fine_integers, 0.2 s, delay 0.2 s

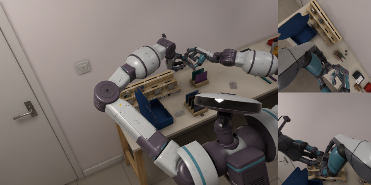R 717 -181 376, 27 80 -53, 95 -13 29, 25, tips 24 27 134, 25 88 136, 9 56 79. L 715 -152 390, 4 -89 -46, -27 -45 85, 11, tips 21 -40 153, 30 -71 155, 6 -72 154. Base. Camera -408 534 1361, 70 -23 -67, -41 -91 -11
71705,-18061,37559,-17061,-17402,-12124,2496,2426,2651,13386,2485,8822,13566,895,5551,7900,71472,-15177,39045,20358,-2529,2149,1086,2143,-4030,15286,3012,-7065,15478,579,-7246,15421,0,0,0

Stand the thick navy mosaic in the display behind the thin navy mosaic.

71677,-18096,37580,-17061,-17400,-12123,1021,2428,3249,13190,2600,8022,13272,891,5540,7938,71461,-15210,39060,20358,-2531,2150,417,2141,-4105,15301,3014,-6937,15390,579,-6505,15427,-13,-7,-2
